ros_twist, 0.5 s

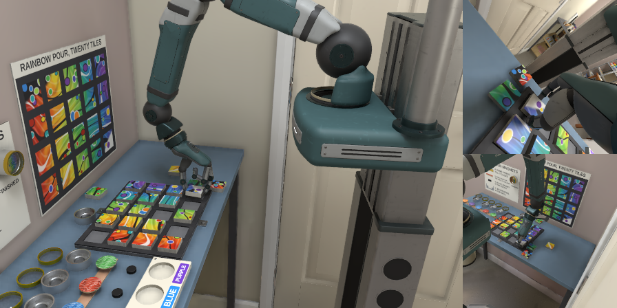R 400 -87 35, 6 13 -99, -100 4 -6, 25, tips 15 19 124, 15 74 125, 7 45 63. Base. Camera 227 899 593, 7 -91 -41, -100 -9 2

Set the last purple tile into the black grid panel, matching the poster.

twist: {linear: {x: -0.005, y: -0.004, z: -0.012}, angular: {x: 0.00, y: 0.02, z: -0.02}}
gripper: {position: 0.010}
thumb: {thumb_x: 0.000, thumb_y: 0.000, thumb_z: 0.000}
index: {index_x: 0.000, index_y: 0.000, index_z: 0.000}
middle: {middle_x: 0.000, middle_y: 0.000, middle_z: 0.000}
cmd_vel: {linear: {x: 0.000, y: 0.000}, angular: {z: 0.000}}
